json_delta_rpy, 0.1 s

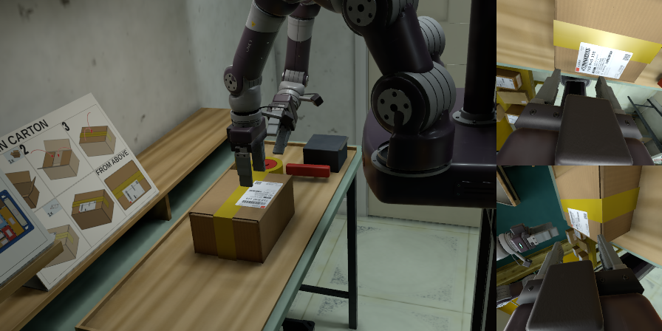R 397 -221 201, 9 87 -49, -5 -49 -87, 67. L 402 -13 208, -1 -1 -100, -12 -99 1, 69. Base. Camera 69 1061 740, 28 -87 -41, -96 -26 -9

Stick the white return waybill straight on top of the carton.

{"left": {"position": {"x": -1.7, "y": 16.3, "z": 6.0}, "grip": 0.79}}
